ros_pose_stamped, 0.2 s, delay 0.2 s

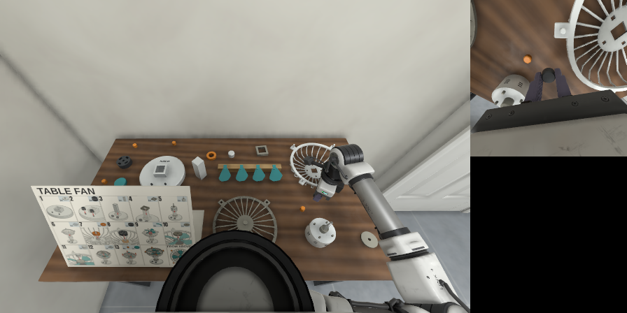R 560 -306 74, -1 -1 -100, 86 -51 0, 25. Base. Head 0 52. Camera 246 0 698, 62 0 -78, 0 -100 0
pose: {position: {x: 0.5605, y: -0.3061, z: 0.0740}, orientation: {x: 0.869, y: 0.495, z: -0.004, w: 0.002}}
gripper: {position: 0.0249}
base: {forward: 0.0000, left: 0.0000, turn_left: 0.000}
head: {pan: -0.001, tilt: 0.900}

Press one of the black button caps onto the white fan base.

pose: {position: {x: 0.5906, y: -0.2081, z: 0.1067}, orientation: {x: 0.875, y: 0.485, z: -0.006, w: 0.001}}
gripper: {position: 0.0001}
base: {forward: 0.0000, left: -0.0001, turn_left: 0.000}
head: {pan: -0.003, tilt: 0.898}
